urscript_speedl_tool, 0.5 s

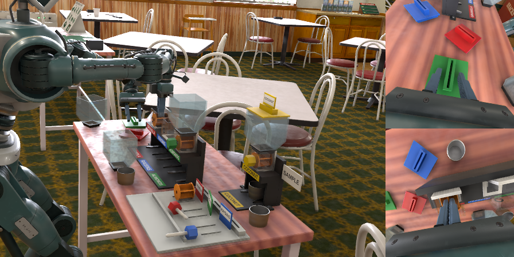R -78 509 1693, 0 100 0, 40 0 -92, 2. L -207 637 1997, 21 71 -67, -95 0 -30, 39. Base. Camera 667, 3 31 95, 100 -8 0

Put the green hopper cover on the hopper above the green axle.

speedl(in_tool([0.000, 0.000, 0.000, 0.00, 0.00, 0.00]), a=5) # right
rq_move(225) # right
speedl(in_tool([0.000, 0.000, 0.000, 0.00, 0.00, 0.00]), a=5) # left
rq_move(234) # left
set_base([0.000, 0.000, 0.000])
